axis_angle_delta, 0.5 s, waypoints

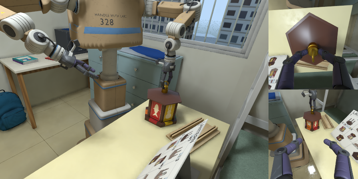R 294 -223 338, 17 80 -57, 98 -21 0, 62, tips 0 -40 146, 0 39 147. L 365 180 223, 1 1 -100, -27 96 1, 26, tips 0 21 146, 0 -22 146. Base. Camera 914 -453 597, -72 53 -45, 56 82 7

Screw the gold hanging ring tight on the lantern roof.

right position: 0.0 -0.1 0.0; rotation: -1.00 0.00 -0.08 0.1; gripper: 6.3; thumb: 0.0 0.0 0.0; index: 0.0 0.1 0.0
left position: 0.0 -0.1 -0.1; rotation: 0.01 0.01 -1.00 61.6; gripper: 1.2; thumb: 0.0 -1.3 -0.4; index: 0.0 1.7 -0.6
base: 0.0 0.0 0.0
